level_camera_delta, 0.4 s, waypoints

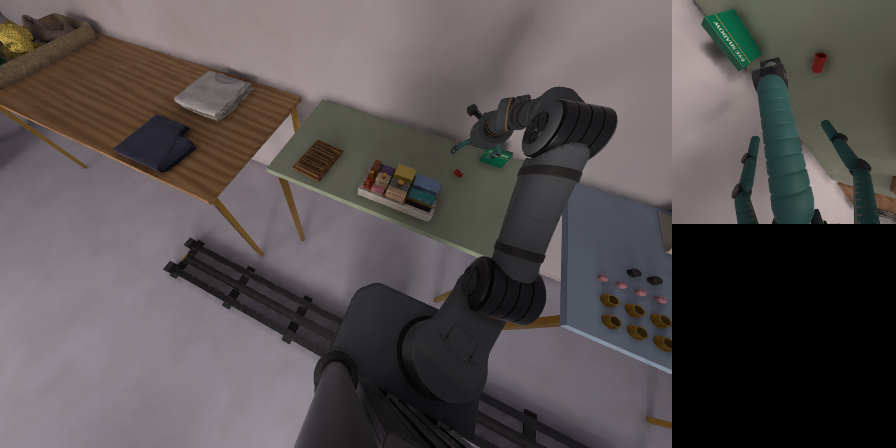R 518 617 659, 24 82 51, -18 56 -81, 126. Base. Camera 753, 0 89 46, 100 0 0

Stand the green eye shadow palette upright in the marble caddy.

R657512549536515498500
